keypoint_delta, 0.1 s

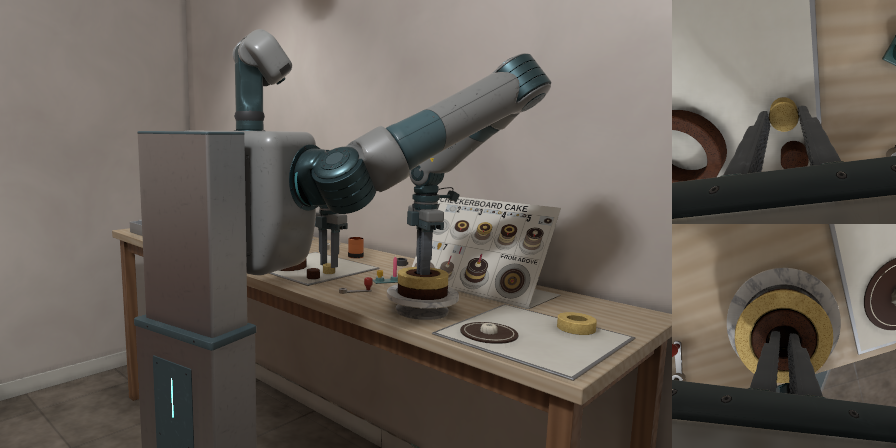R 234 363 1433, 0 100 0, 25 0 -97, 12. L -20 433 1801, 1 100 -1, 69 -1 -72, 40. Base. Camera 475, 0 17 99, 100 -1 0

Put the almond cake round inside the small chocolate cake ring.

R511474495500499501500499501 L500478500498499503504499497
